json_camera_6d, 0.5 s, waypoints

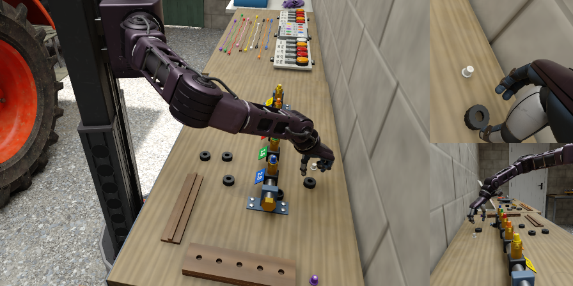R 274 74 899, 0 80 59, 92 -22 31, 45, tips 13 10 105, 19 68 105, 5 68 105, -9 34 56, -18 33 50. Base. Camera 1495, 0 -80 -60
{"arm": {"position": [0.274, 0.074, 0.899], "rotation": [-0.382, -0.550, 0.743, 0.924, -0.224, 0.309], "gripper": 0.045, "thumb": [0.013, 0.010, 0.105], "index": [0.019, 0.068, 0.105], "middle": [0.005, 0.068, 0.105], "ring": [-0.009, 0.034, 0.056], "little": [-0.018, 0.033, 0.050]}, "base": [0.000, 0.000, 0.000]}

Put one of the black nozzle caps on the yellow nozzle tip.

{"arm": {"position": [0.272, 0.110, 0.926], "rotation": [-0.382, -0.550, 0.743, 0.924, -0.224, 0.310], "gripper": 0.040, "thumb": [0.013, 0.013, 0.105], "index": [0.019, 0.066, 0.105], "middle": [0.005, 0.066, 0.105], "ring": [-0.009, 0.034, 0.055], "little": [-0.018, 0.032, 0.050]}, "base": [0.000, 0.000, 0.000]}
